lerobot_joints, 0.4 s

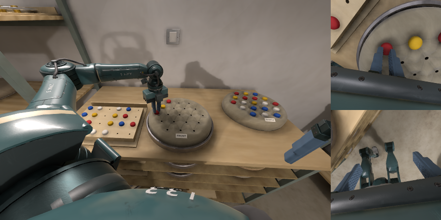R joints 119 44 -87 122 -60 98 -100, 323 -141 272, 0 0 -100, 0 -100 0, 110. L joints 98 70 -100 106 -88 87 -77, 427 352 101, -1 0 -100, 92 -39 -1, 14. Torso joints 355. Base. Head 36 40. Camera 98 50 473, 62 45 -64, 59 -80 0
{"right_j1.pos": 118.9, "right_j2.pos": 43.9, "right_j3.pos": -86.7, "right_j4.pos": 121.5, "right_j5.pos": -59.8, "right_j6.pos": 98.3, "right_j7.pos": -99.5, "right_grip.pos": 100, "left_j1.pos": 98.1, "left_j2.pos": 69.5, "left_j3.pos": -100.0, "left_j4.pos": 106.1, "left_j5.pos": -87.8, "left_j6.pos": 87.4, "left_j7.pos": -76.6, "left_grip.pos": 13, "t1.pos": 355.3, "forward.pos": 0.0, "left.pos": 0.0, "turn_left.pos": 0.0, "pan.pos": 36.5, "tilt.pos": 40.1}

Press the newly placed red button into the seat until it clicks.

{"right_j1.pos": 118.8, "right_j2.pos": 43.6, "right_j3.pos": -86.8, "right_j4.pos": 121.1, "right_j5.pos": -59.9, "right_j6.pos": 98.3, "right_j7.pos": -99.7, "right_grip.pos": 100, "left_j1.pos": 96.3, "left_j2.pos": 69.2, "left_j3.pos": -100.6, "left_j4.pos": 105.6, "left_j5.pos": -88.8, "left_j6.pos": 85.4, "left_j7.pos": -76.8, "left_grip.pos": 12, "t1.pos": 355.2, "forward.pos": 0.0, "left.pos": 0.0, "turn_left.pos": 0.0, "pan.pos": 36.4, "tilt.pos": 40.1}
